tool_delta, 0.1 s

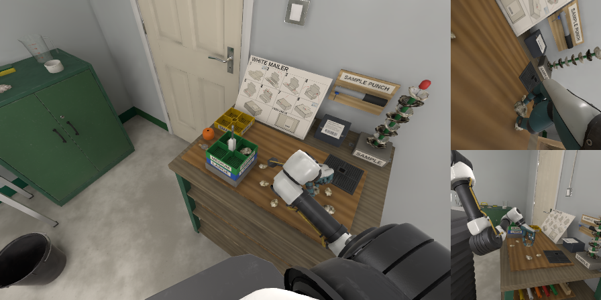R 310 617 359, 30 92 -25, 59 2 81, 17, tips 15 22 124, 15 65 126, 7 44 66, -10 40 58, -21 40 53. Base. Head -24 49. Camera 694, 0 76 66, 100 0 0

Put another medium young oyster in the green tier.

R494498486500500500485t500510498i501491497m500500498r500501499l500501499 B500500500
